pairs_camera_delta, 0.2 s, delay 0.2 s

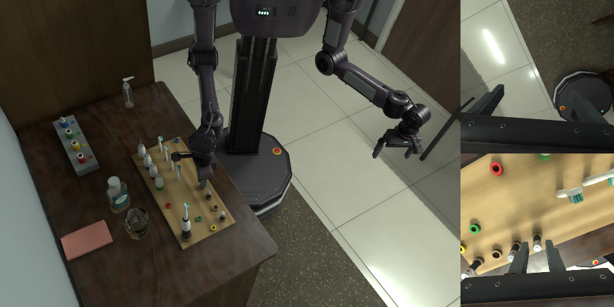R -96 90 1411, -7 59 81, -20 -80 57, 28. L 581 4 1476, -7 59 81, -100 -1 -8, 110. Base. Camera 1256, 7 -59 -80

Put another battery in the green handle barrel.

R: position x=+0 y=+0 z=+0 grip=-28 | L: position x=+0 y=+0 z=+0 rotation rx=-0.1 ry=+0.0 rz=+0.0 | base forward=+0 left=+0 turn_left=+0.0
